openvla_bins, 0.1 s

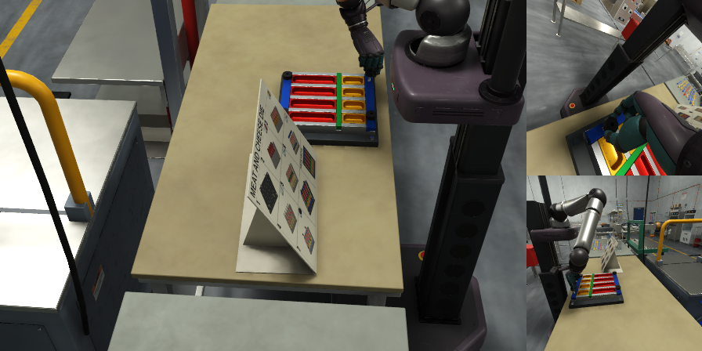R 328 -322 1919, 2 73 69, 52 58 -63, 12, tips 16 28 124, 16 66 125, 7 45 62, -11 43 56, -22 42 51. Base. Camera 2058, -3 -72 -70

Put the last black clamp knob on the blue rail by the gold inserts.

128 128 128 128 128 128 0 128 128 128 128 128 128 128 128 128 128 128 128 128 128 128 128 128 128
